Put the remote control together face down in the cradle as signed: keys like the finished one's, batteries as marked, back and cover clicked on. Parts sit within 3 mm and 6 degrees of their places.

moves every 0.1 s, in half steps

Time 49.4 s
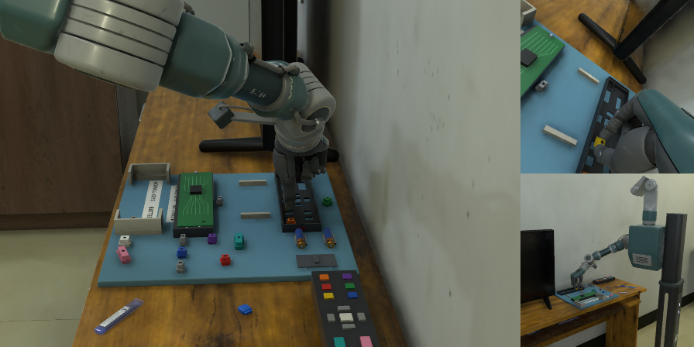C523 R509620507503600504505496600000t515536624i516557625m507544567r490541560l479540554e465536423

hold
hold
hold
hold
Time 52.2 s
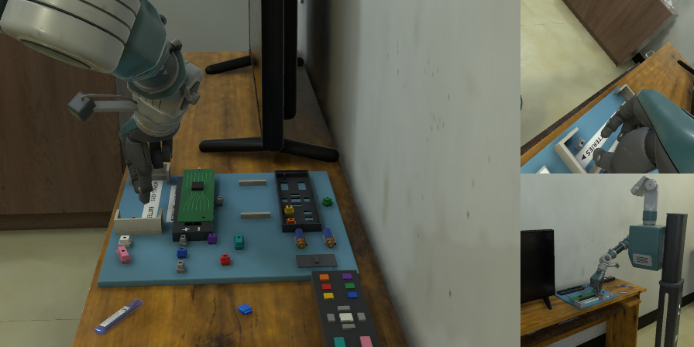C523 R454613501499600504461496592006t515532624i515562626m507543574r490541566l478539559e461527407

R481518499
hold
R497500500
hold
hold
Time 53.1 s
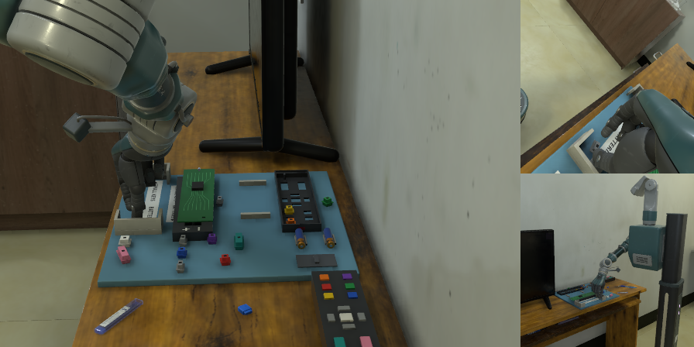C523 R452620501498600503460496591007t515531624i516563626m507543574r490541566l478539559e461531409

R496514502
R497504500
hold
hold
Rt500501501i500497500
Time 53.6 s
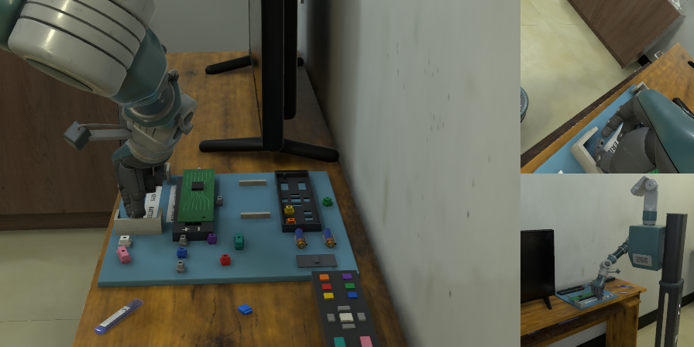C523 R452622501498600503459496591006t515532624i516563626m507543574r490541566l478539559e461532409

Rt500501500i500497499l501500500
Rt501504499i501494498m500500497r500500498l501500498
Rt501505499i501495499r500500497
Rm500500497l500500497
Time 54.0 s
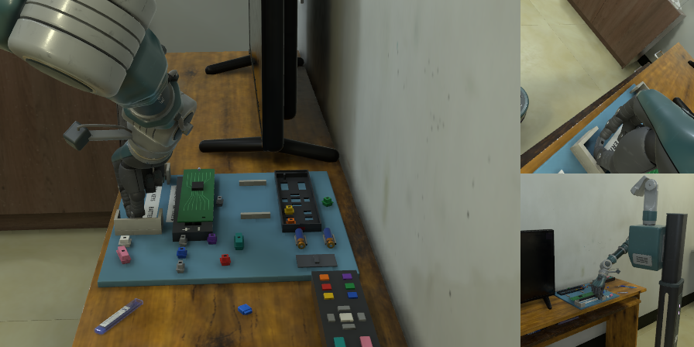C523 R452622500498600503459496591002t515534624i516559625m507543572r490540563l479539557e461532409

Rm500500497r500500497
Rt500503499i500496499m500500497l500501498
R499494502t500504499m500500497r500501498
R499490502l500501499
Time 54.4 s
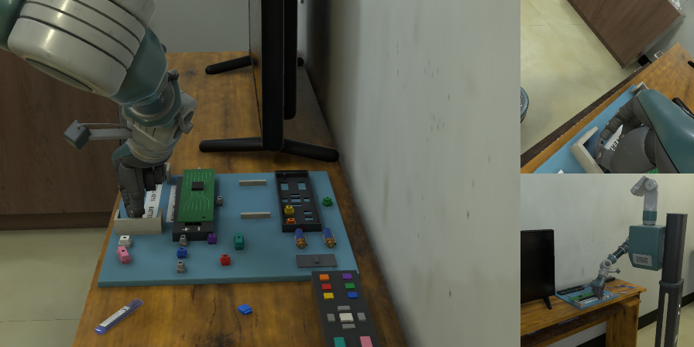C523 R452621501498600503460496591001t515534624i516558625m507544568r490541561l479540555e461532409

R498490503
hold
R497498500
hold
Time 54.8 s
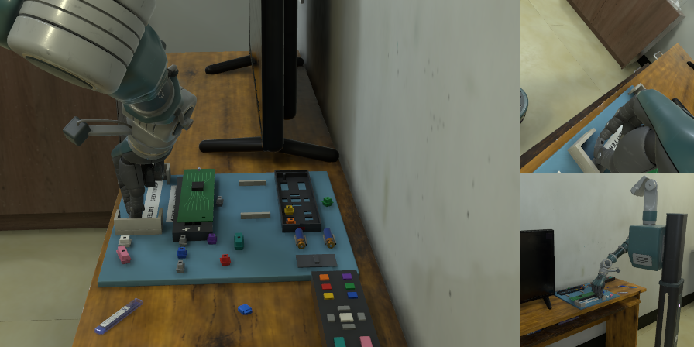C523 R452621501498600503460496591001t515534624i516558625m507544568r490541561l478540555e461532409

R497496500
R499482502
R500466503500502500500
R513462506500504500500
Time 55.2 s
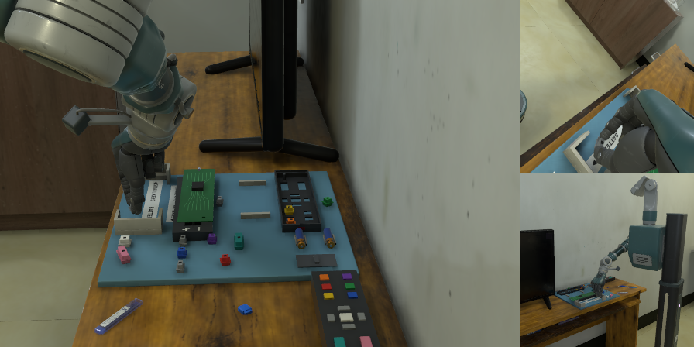C523 R452616501498600503460496592001t515534624i516558625m507544568r490541561l478540555e461530408

R531468512500508500500e503484500
R558478518500512500500e508488510
R575488525500516500500e511498520
R584494530500520500500e512506525
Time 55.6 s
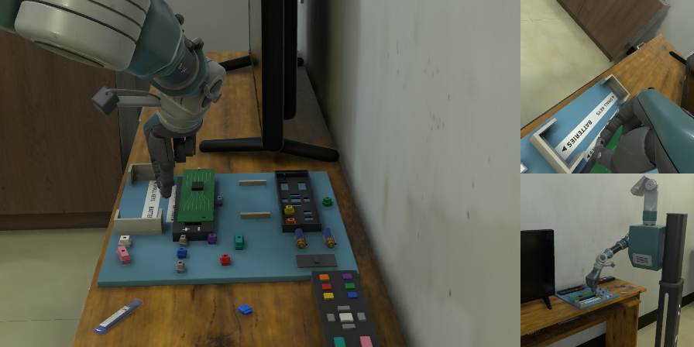C523 R465612505498600504469496595001t515534624i516558625m507544568r490541561l478540555e462527410

R584498530500520500500e512508528
R585498528500520500500e513508531
R585498528500520497500e513510534
R584500530500520497500e512510535
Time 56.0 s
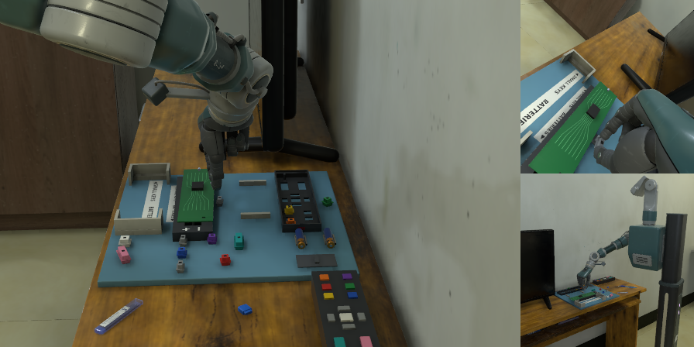C523 R484612511499600504483496599001t515534624i516558625m507544568r490541561l478540555e465529417

R584500530501520498500e513512541
R583502528500518500500
R579504526500518500500
R569512524500516497500
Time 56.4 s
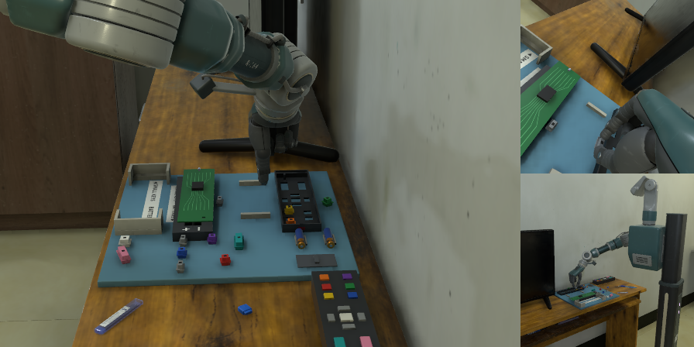C523 R499613516499600504495496600001t515534624i516558625m507544568r490541561l478540555e467532426

R557518520500514497500
R534524514
R515526506501504498500
R502518501
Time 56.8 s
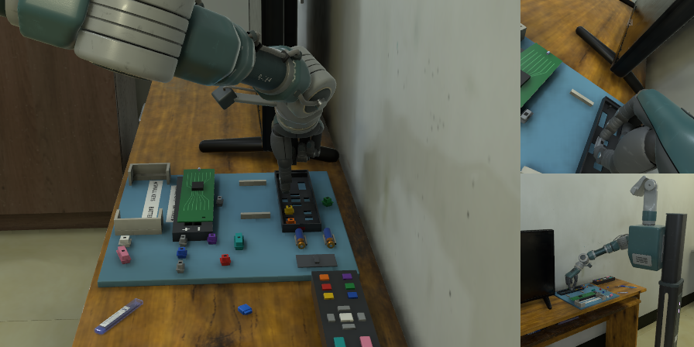C523 R508618519500600504502496600001t515534624i516558625m507544568r490541561l478540555e468537432

R499506502
hold
hold
R498510499497498500500e500504510
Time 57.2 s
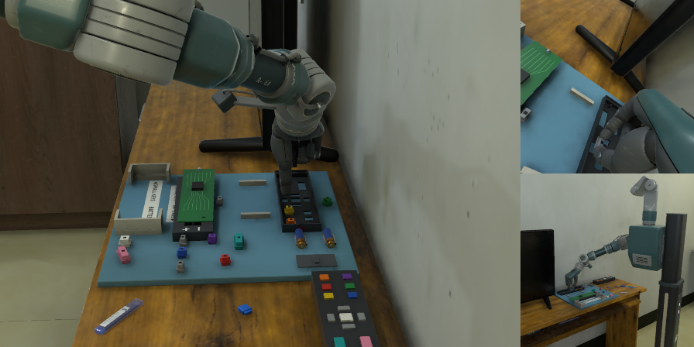C523 R508619519500600504501496600001t515534624i516558625m507544568r490541561l478540555e467538432

R498520499497496500500e502510518
R500516500499496502500
R497506500
hold
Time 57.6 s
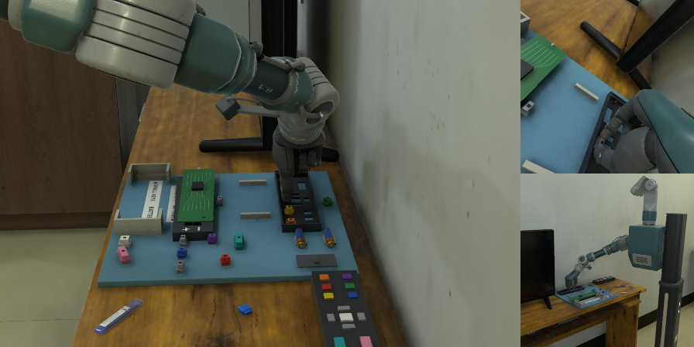C523 R508622519499600503499497600001t515534624i516558625m507544568r490541561l478540555e467539434

hold
Rt500503499
Rt500501500i500499500
Rt500499500i500501500
Rt500499500i500501500
Rt500498500i500502500
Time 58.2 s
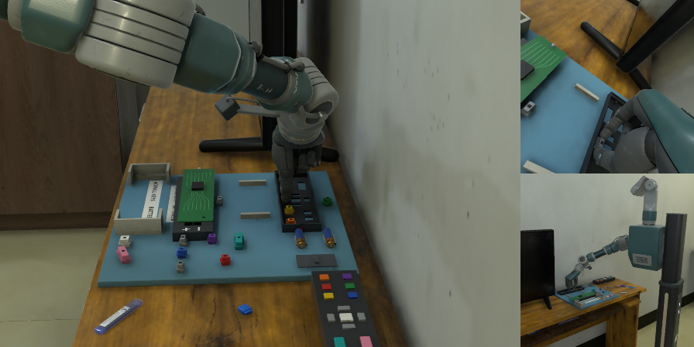C523 R508622518499600503499497600003t515533624i516559625m507544568r490541561l478540555e467539434

Rt500497500i499503500
Rt500498500
Ri499503500m500500502r500500502l500500502
R499494502t500499500i500502500r500498503l500499503
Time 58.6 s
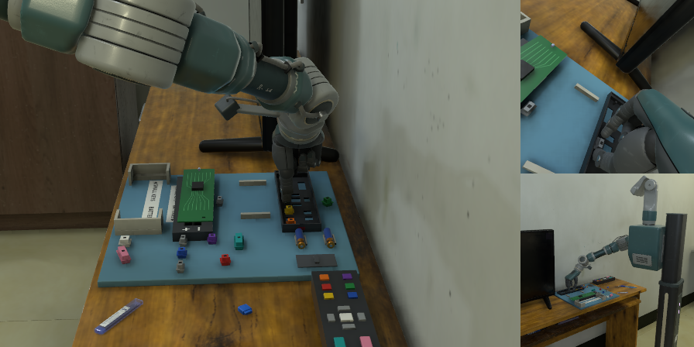C523 R508622519499600503499497600007t515531624i515562625m507544569r490541562l478540556e467539434

R497474500r500498503l501498503
R498452499498504499500m499500502r500499503l501499503
R501450496498522499500m499500502
R501464491498542499500m500500502
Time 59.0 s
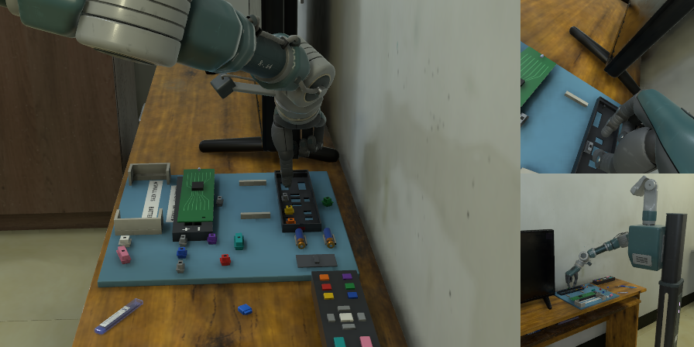C523 R508614518500600502510498600008t515530624i516563625m506543571r491540565l479539559e468533431

R500480490500550500500m500500502r500501501e510432490
R501488491500546500500m500500502e509428504
R500494497502528501500m500500502e506450512
R497496500m500500502
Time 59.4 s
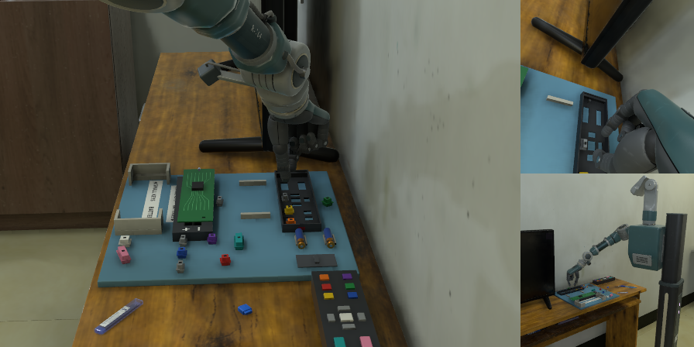C523 R509611516501600503535497594008t515530624i516564625m506543573r491540566l479539560e470519431

R497500500500502500500
hold
hold
hold
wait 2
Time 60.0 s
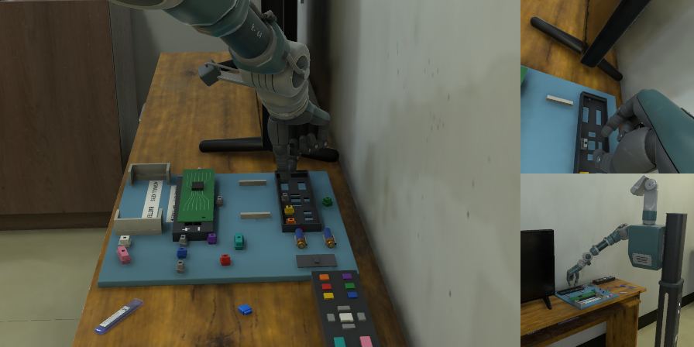C523 R509611516501600503535497594008t515530624i516564625m506543574r491540566l479539560e470519431

R494496501
hold
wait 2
Ri500501500
Rt500495501i500507502m500500504r499500501
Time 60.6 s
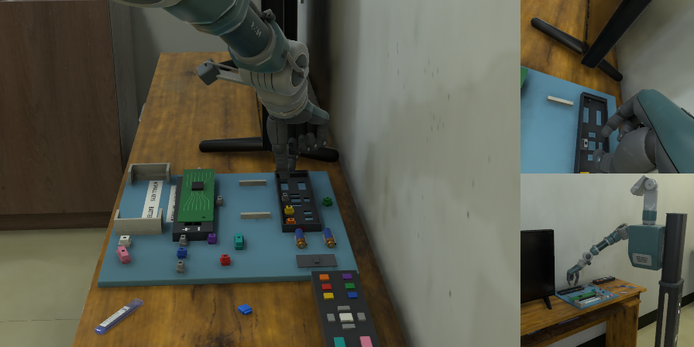C523 R509611516501600503535497594009t515530624i516564625m506543575r491540566l479539560e470518431

Rt500483503i500520503m499505523r500498512l500499504
Rt500469501i501531500m497528543r498508538l500500526
Rt500465498i505532497m497552543r495539553l497523546
Rt501474496i506522496m497551525r496565540l492559539
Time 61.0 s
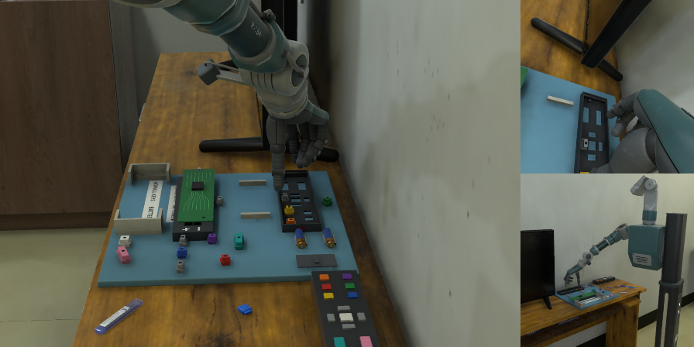C523 R509611516501600503535497594079t515496625i518599626m503580623r487561616l478549600e470518431

Rm501536507r498550517l491563515
Rm501517500r502530500l496540495
Ri500501500r502512498
Rl501505497
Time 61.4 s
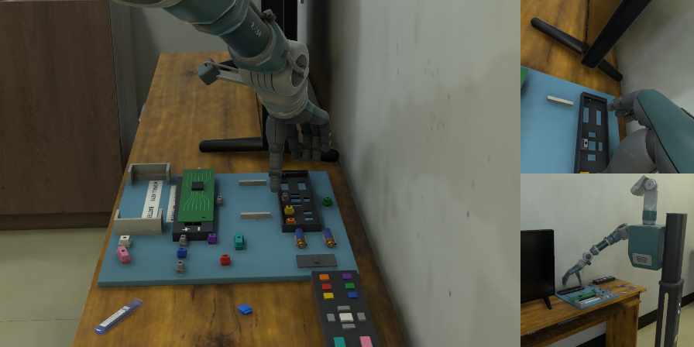C523 R509611516501600503535497594096t515488623i521606624m504606625r488605622l472602603e470518431

R497500500500506500500t500509501i500490501m500494500r500496499l500499501
R498500499498516499500t500515501i500488501m500488500r500489500l500493504e504476515
R500500497497526500500t499515501i500488500m500487500r500488500
R498500496499530502500t499506500i500495500m500488500r500488500l501492504e502478514
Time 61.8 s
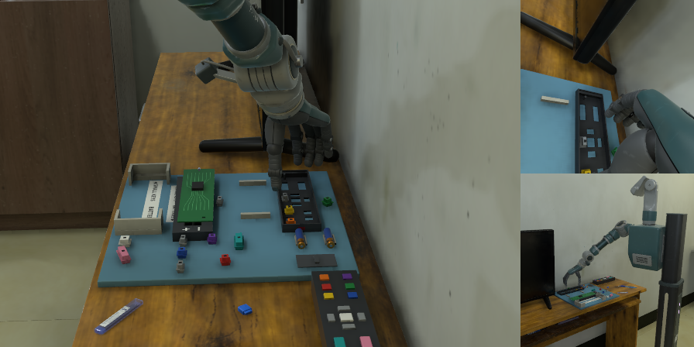C523 R509611515501600502547498588075t515503624i521592625m504593625r488594622l472596606e471513434

R497498493499536502500t500504500i500494500m500495500r500495500l501496502
R501500488499544502500t500505500i500497500m500500501r500496500l500495502
R506498487498550499500t500502500m500499500r500499500l500499500
R506498487498558499500t500501500i500499500m500498500r500498500l500498501
